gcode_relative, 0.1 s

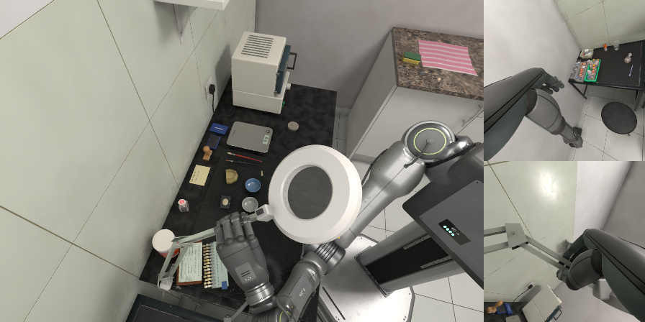R 651 -362 424, -29 -87 -41, 23 -48 85, 2, tips 18 42 146, 25 65 147, 5 58 145, -15 64 145, -33 70 131. L 449 405 624, 0 0 -100, -100 0 0, 114, tips 18 13 147, 25 -124 148, 5 -124 149, -15 -125 145, -33 -123 122. Camera 734 -149 1060, -28 -48 -83, -87 50 0

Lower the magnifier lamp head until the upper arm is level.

T1 G91 G1 X-0.7 Y-1.9 Z-2.2 A-0.2 B-0.8 C0.7 S0.0
T1 M100 (thumb) 0.0 -1.1 0.1
T1 M100 (index) 0.0 1.3 0.7
T2 G91 G1 X0.1 Y-0.2 Z0.0
